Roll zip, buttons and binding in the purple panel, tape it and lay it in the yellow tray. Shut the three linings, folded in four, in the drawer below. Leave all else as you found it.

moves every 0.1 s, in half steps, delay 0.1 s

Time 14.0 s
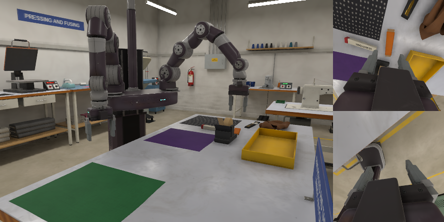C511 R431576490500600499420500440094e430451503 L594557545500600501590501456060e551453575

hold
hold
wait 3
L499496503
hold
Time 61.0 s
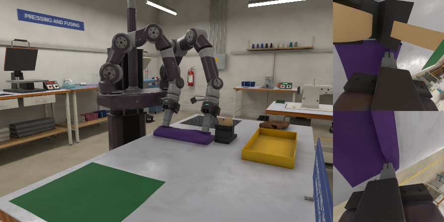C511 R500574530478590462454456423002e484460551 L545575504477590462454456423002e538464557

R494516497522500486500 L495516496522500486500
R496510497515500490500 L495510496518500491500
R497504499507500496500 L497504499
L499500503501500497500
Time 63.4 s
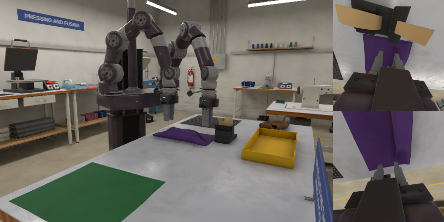C511 R504567535499600497449497414032e473448542 L548568509498600498449497414032e530457552

R471488466502506499500 L475496491
R464484458500508500500 L468496490502500499500
R463484456500508500500 L465498494
R462484454500508500500 L464498501
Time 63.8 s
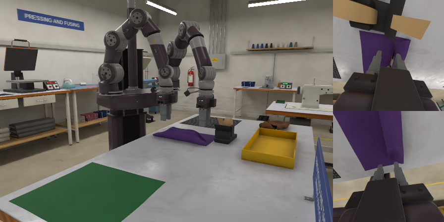C511 R500565529500600498446498416032e469445539 L544567508499600498449498414040e527457551

R461484453500510500500 L462498504500500500500
R459488449500510500500 L461500507
R458492446500510500500 L459500508502500499500
R457496444498510501500 L459500508
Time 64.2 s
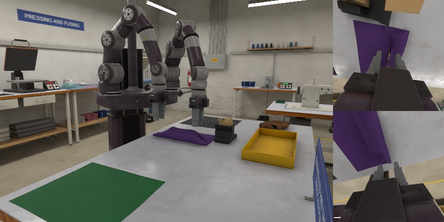C511 R491562518500600499440500420032e462443533 L536567508499600499449498414040e523455551

R458498443498510501500 L461502507
R459500445500510500500 L461502507
R461502448500508500500 L462502509
R462502450498508501500 L466502509
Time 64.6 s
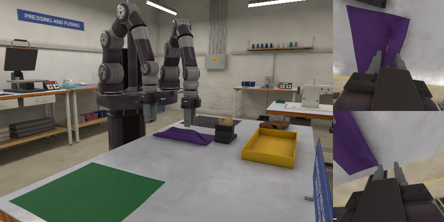C511 R482561506501600500435500424032e457442527 L527568509499600499449499414040e518454551

R466500452498508501500 L468504508502500499500
R468500456498508501500 L476512506
R470502460499508503500 L485518506
R481502476 L493512504
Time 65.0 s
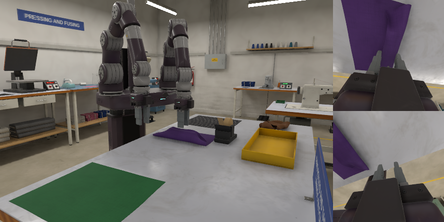C511 R475562495501600500430501428032e453443521 L520570510500600500449500414040e514455550

R494498492
hold
hold
hold
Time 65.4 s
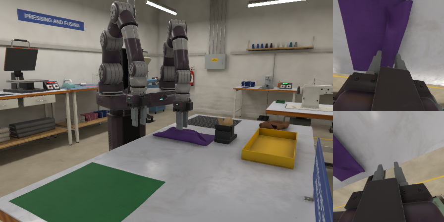C511 R472562491500600500429500430032e452444519 L519571511500600500449500414040e514456549

hold
R501500502 L501500502
hold
R502498504 L501498502
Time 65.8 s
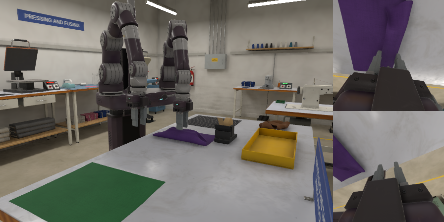C511 R472562491500600500429500430032e453444519 L519572511500600500449500414040e514456549

hold
R501498502
hold
L496500497500500500512
L493504490
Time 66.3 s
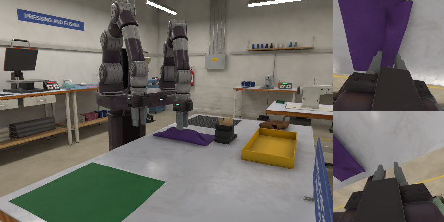C511 R473562491500600500429500430032e453444519 L519571511500600500449500414040e514456549

L492512489
L494520494
L499524498
L501526502
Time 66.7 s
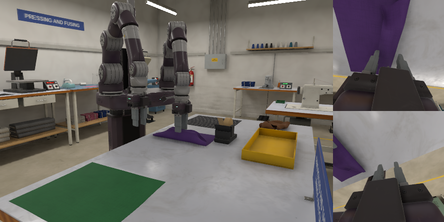C511 R473562491500600500429500430032e453444519 L518574508500600500449500414052e513458547

L502518504
L503508505
L503500510500500500497
L505498513
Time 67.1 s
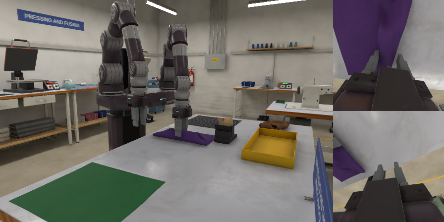C511 R473562491500600500429500430032e453444519 L518579509500600500449500414052e514461545

L506498511500500500497
L504498507
L501498506500500500497
hold
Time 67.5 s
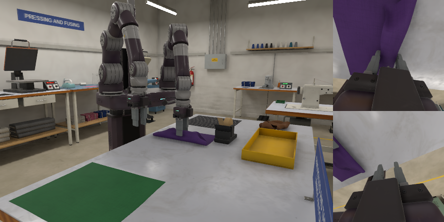C511 R473562491500600500429500430032e453444519 L519578510500600501449500414046e514461546

L499498503500500500497
hold
L501498502500500500497
hold
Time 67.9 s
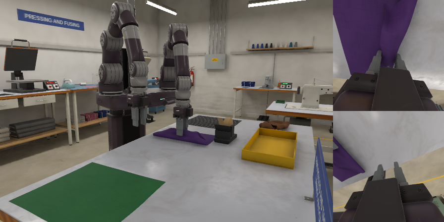C511 R473562491500600500429500430032e453444519 L519578511500600501449500414040e514460546

L501500502497500499497
hold
L499498503500500500497
hold
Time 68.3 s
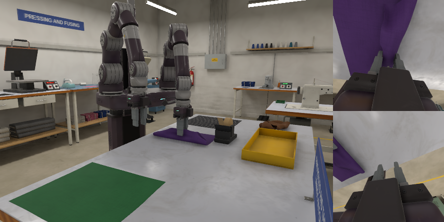C511 R473562491500600500429500430032e453444519 L520579511500600500449500414034e515460546

L498498501500500500497
hold
L499498503500500500497
hold
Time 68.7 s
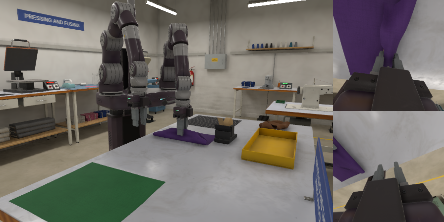C511 R473562491500600500429500430032e453444519 L519578510500600500449500414028e514460546

L501498502500500500497
hold
L499498503500500500497
hold
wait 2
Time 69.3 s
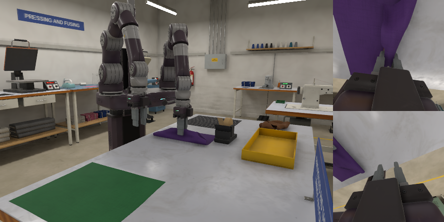C511 R473562491500600500429500430032e453444519 L519578511500600500449500414024e514460546

hold
L501498502498500501500
L499496503489500508500
L498492505476500515500
L501490506471500518500
L506492508468500517500
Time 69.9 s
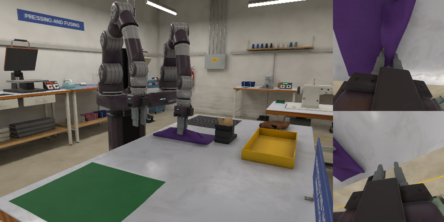C511 R473562491500600500429500430032e453444519 L519578511494599492449490414024e517458548

L509494509468500517500
L507496510466500518500
L505500513467500520500
L505504513467500520500
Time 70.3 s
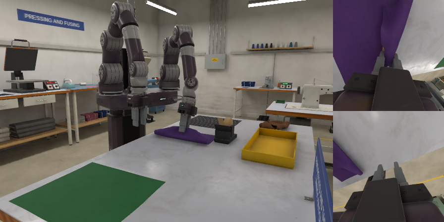C511 R473562491500600500429500430032e453444519 L521577512481593469453463420024e521461562

L504506512468500517500
L503508510468500517500
L503510510471500518500e525542516
L502512508473500517500e533536498
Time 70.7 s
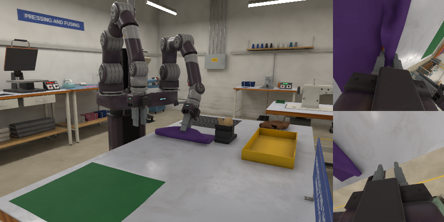C511 R473562491500600500429500430032e453444519 L522577514469579447460439432024e524470573

L501512506475500513500e535532493
L500506504475500513500e535532493
Re502498495 L498506505478500514500
L499504503481500510500
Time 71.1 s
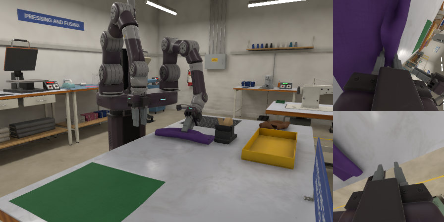C511 R473562491500600500429500430032e452444519 L523579515460563433468422446024e532477573

L498502501489500506500
L496500502496500502500
hold
hold
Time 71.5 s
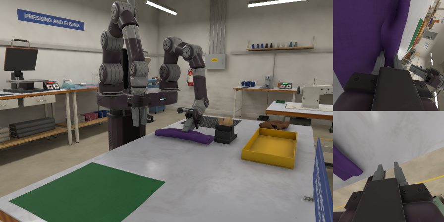C511 R473562491500600500429500430032e453444519 L522580516457554428472416453024e535482573

hold
hold
L497494499500500500512
L497490499
L501492506504500498500
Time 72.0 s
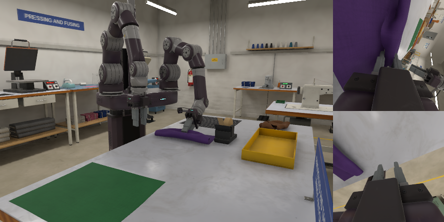C511 R473562491500600500429500430032e453444519 L522580515457554428472416453028e535482573

L508498516507500496500
L512496523509500495500
L512492527512500493500
L514484531516500492500
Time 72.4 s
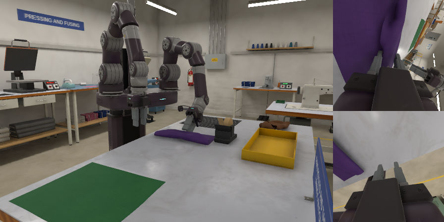C511 R473562491500600500429500430032e453444519 L524579518459558430470419450036e535479574

L514478531519500490500
L507480526520500487500
L500484518522500486500
L495484516525502487500
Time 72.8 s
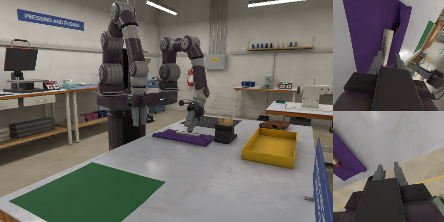C511 R473562492500600500429500430032e453444519 L527575524464570439464429439036e532469578

L494484519527502486500
L495482521528500485500
L496480522530500484500
L496482522530500484500
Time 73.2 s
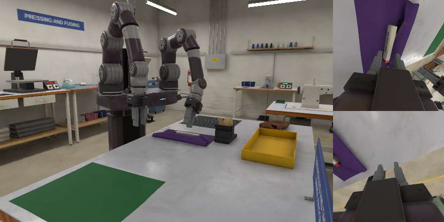C511 R473562491500600500429500430032e453444519 L526572528473584454457446427036e526459578

L497482520528500485500
L497482520525502487500
L498486517521502489500
L498492510514500493500
